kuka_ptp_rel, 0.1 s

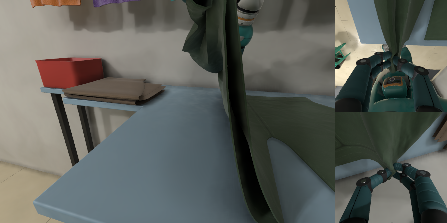R joints 89 67 -54 94 58 -71 -11, 686 -259 884, 58 -1 -82, 40 88 27, 0, tips 0 -6 144, 12 12 144, -12 9 148. L joints 128 29 -66 100 -63 100 -11, 326 -62 988, -20 8 -98, -41 -91 1, 0, tips 0 10 144, 12 -7 145, -12 -6 146. Torso joints 385. Base. Head -8 23. Camera 188 -12 945, 91 -14 -39, -15 -99 0

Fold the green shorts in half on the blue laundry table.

R: PTP_REL {A1 0.12, A2 -0.22, A3 -0.08, A4 -0.21, A5 -0.07, A6 -0.10, A7 -0.04}
L: PTP_REL {A1 -0.14, A2 0.26, A3 0.04, A4 0.16, A5 -0.01, A6 -0.01, A7 -0.13}
SET_base({forward -4.3, left -8.6, turn_left 0.00})
